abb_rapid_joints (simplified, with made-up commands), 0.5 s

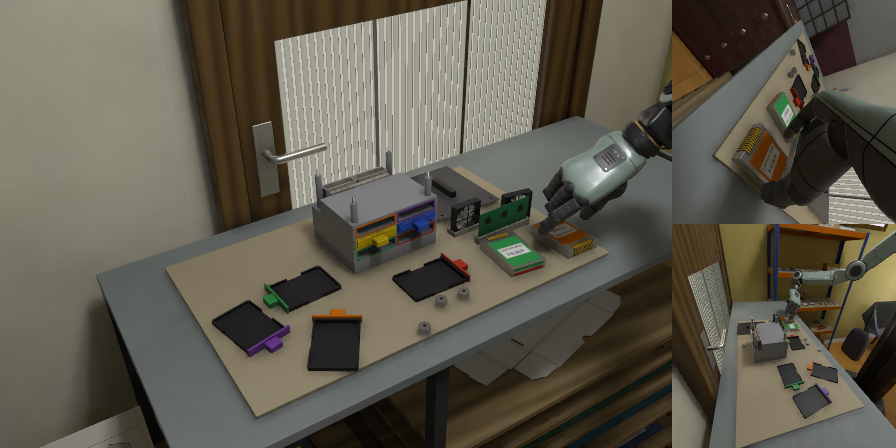R joints 27 36 47 45 -90 -140, 677 -129 53, 44 10 -89, -19 98 2, 50, tips 19 9 149, 19 103 150, 8 53 90, -14 48 80. Torso joints 828. Base. Camera -113 491 654, 82 -22 -53, -29 -95 -6
MoveAbsJ [26.7,35.5,47.2,45.0,-90.1,-139.6], v10, fine, tool0;
g_MoveTo 50.3;
Set_thumb [19.4,8.6,148.5];
Set_index [19.4,103.2,150.2];
Set_middle [8.0,52.7,89.9];
Set_ring [-13.5,48.4,79.9];
Set_torso [828.1];
Set_base [0.0,0.0,0.0];

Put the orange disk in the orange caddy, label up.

MoveAbsJ [26.7,37.0,40.9,45.1,-86.6,-142.9], v60, fine, tool0;
g_MoveTo 50.0;
Set_thumb [19.3,8.7,148.6];
Set_index [19.0,103.2,150.5];
Set_middle [8.0,52.8,89.9];
Set_ring [-13.5,48.4,80.0];
Set_base [-0.1,0.0,0.0];
